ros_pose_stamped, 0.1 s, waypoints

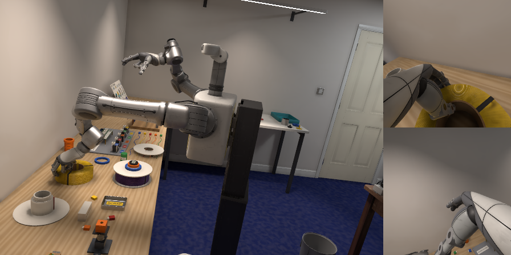R 509 -134 1368, 43 70 -57, 90 -37 23, 104, tips 9 -10 133, 26 112 135, 7 113 135, -11 43 72. L 704 135 849, 30 -16 -94, -46 -89 0, 39, tips 14 -23 134, 26 -79 135, 6 -78 135, -11 -44 62. Base. Camera -79 1259 1513, 16 -95 -27, -97 -21 14
right_pose: {position: {x: 0.5089, y: -0.1344, z: 1.3682}, orientation: {x: -0.704, y: -0.538, z: -0.433, w: 0.167}}
right_gripper: {position: 0.1037}
right_thumb: {thumb_x: 0.0087, thumb_y: -0.0101, thumb_z: 0.1330}
right_index: {index_x: 0.0258, index_y: 0.1122, index_z: 0.1349}
right_middle: {middle_x: 0.0065, middle_y: 0.1127, middle_z: 0.1353}
right_ring: {ring_x: -0.0111, ring_y: 0.0432, ring_z: 0.0716}
left_pose: {position: {x: 0.7036, y: 0.1347, z: 0.8494}, orientation: {x: 0.957, y: -0.235, z: 0.168, w: 0.042}}
left_gripper: {position: 0.0389}
left_thumb: {thumb_x: 0.0141, thumb_y: -0.0235, thumb_z: 0.1339}
left_index: {index_x: 0.0259, index_y: -0.0792, index_z: 0.1352}
left_middle: {middle_x: 0.0060, middle_y: -0.0780, middle_z: 0.1349}
left_ring: {ring_x: -0.0106, ring_y: -0.0444, ring_z: 0.0620}
base: {forward: 0.0000, left: 0.0000, turn_left: 0.000}

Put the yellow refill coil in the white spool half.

right_pose: {position: {x: 0.5089, y: -0.1346, z: 1.3682}, orientation: {x: -0.704, y: -0.538, z: -0.433, w: 0.166}}
right_thumb: {thumb_x: 0.0088, thumb_y: -0.0099, thumb_z: 0.1331}
right_index: {index_x: 0.0249, index_y: 0.1122, index_z: 0.1349}
right_ring: {ring_x: -0.0111, ring_y: 0.0432, ring_z: 0.0715}
left_pose: {position: {x: 0.7307, y: 0.1095, z: 0.8495}, orientation: {x: 0.842, y: -0.510, z: 0.151, w: 0.089}}
left_gripper: {position: 0.0252}
left_thumb: {thumb_x: 0.0181, thumb_y: -0.0665, thumb_z: 0.1169}
left_index: {index_x: 0.0236, index_y: -0.0553, index_z: 0.1283}
left_middle: {middle_x: 0.0058, middle_y: -0.0550, middle_z: 0.1269}
left_ring: {ring_x: -0.0106, ring_y: -0.0467, ring_z: 0.0603}
base: {forward: 0.0006, left: 0.0001, turn_left: 0.000}
